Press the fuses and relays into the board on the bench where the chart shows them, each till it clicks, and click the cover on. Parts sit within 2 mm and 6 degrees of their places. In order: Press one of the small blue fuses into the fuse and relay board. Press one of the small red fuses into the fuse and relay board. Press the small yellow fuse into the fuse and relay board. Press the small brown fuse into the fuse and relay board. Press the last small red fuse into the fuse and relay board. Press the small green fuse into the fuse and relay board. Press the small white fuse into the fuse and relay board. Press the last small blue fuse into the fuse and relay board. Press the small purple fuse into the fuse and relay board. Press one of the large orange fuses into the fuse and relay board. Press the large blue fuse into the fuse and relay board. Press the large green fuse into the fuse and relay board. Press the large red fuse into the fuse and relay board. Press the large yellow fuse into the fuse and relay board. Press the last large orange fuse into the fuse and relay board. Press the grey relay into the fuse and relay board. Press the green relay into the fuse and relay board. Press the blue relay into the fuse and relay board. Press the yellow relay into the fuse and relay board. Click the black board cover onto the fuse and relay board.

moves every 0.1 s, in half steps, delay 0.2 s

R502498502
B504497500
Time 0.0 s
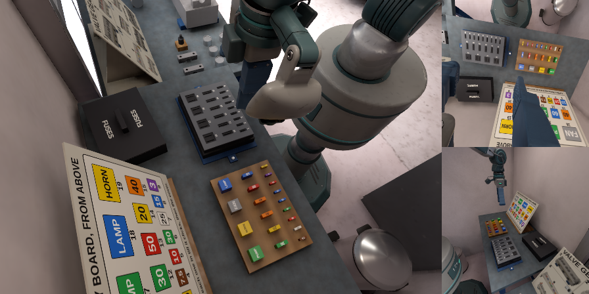C561 R514587317499600499525500403090e585492374

B511490500
B517485500
R497498507 B516487500
B508493500
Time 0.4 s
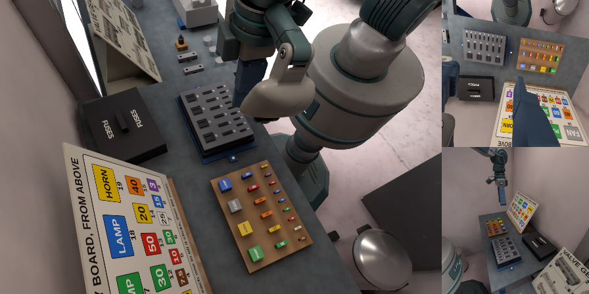C561 R508587320500600499525500403090e580492376

hold
hold
hold
hold
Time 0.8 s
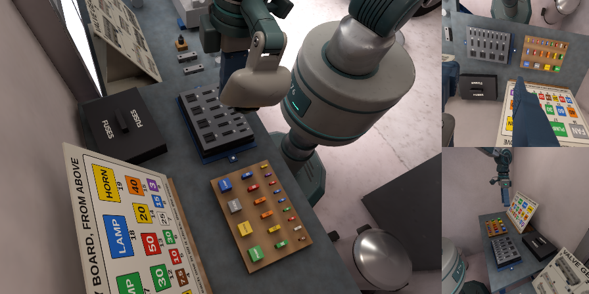C561 R508586321499600499525500403090e579492377

hold
hold
hold
hold
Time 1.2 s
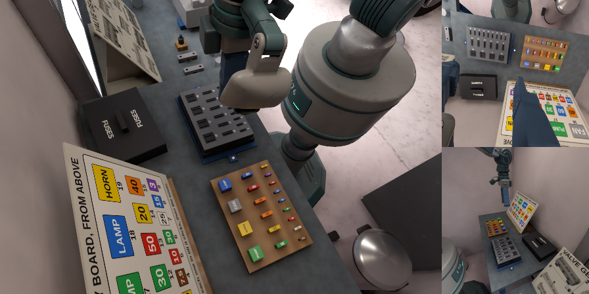C561 R507587321500600500525500403090e578492377

hold
R511502496498516502460
R523506486493534503460
R539510477491548504460
R551514469489558506460
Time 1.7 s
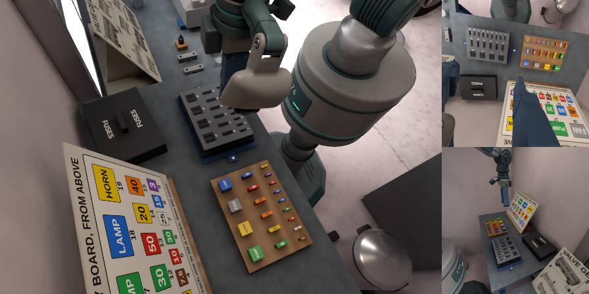C561 R509588319499600498513498401078e580492378

R564522461489562506468
R576526455489564506500
R582528452489564506500
R584526455489564506500
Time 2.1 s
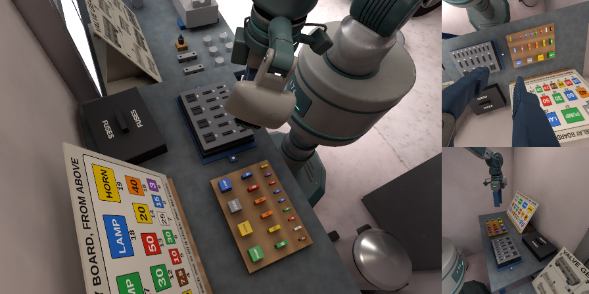C561 R520592312493599492475491404031e587490379

R585526457489562506500
R583524461487562506500
R571522467487564506500
R555516476489562506500
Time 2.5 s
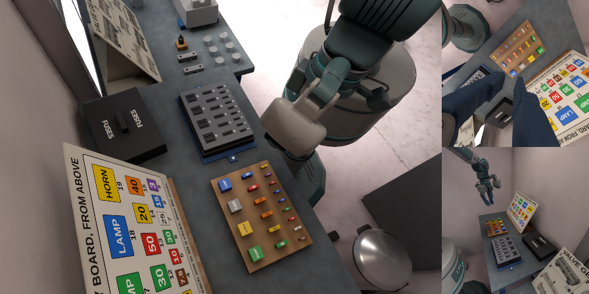C561 R538598302484598490435482426021e594489379

R538510485491548504500
R524506492494530501500
R513502498496514499500
hold
